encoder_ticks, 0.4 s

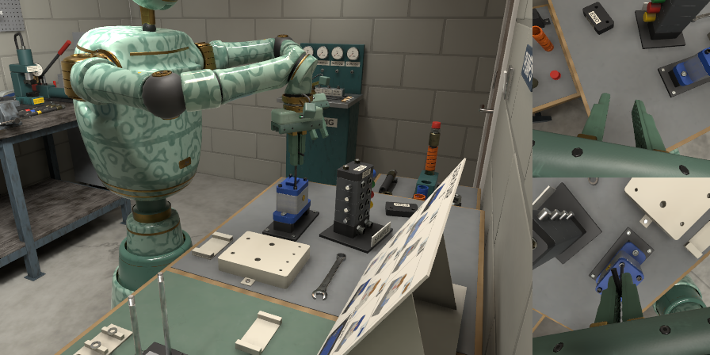R joints 94 20 -80 74 126 -121 -48, 558 -112 190, 1 0 -100, -61 -79 -1, 5. L joints 106 55 -106 119 -127 59 24, 516 173 176, 48 -32 -82, -54 -84 0, 30. Torso joints 350. Base. Camera 908 -999 506, -41 84 -35, 90 43 0
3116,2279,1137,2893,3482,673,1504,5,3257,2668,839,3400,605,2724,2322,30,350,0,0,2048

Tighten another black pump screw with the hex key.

3188,2286,1015,2892,3523,777,2066,0,3257,2668,839,3399,606,2724,2321,30,350,0,0,2048
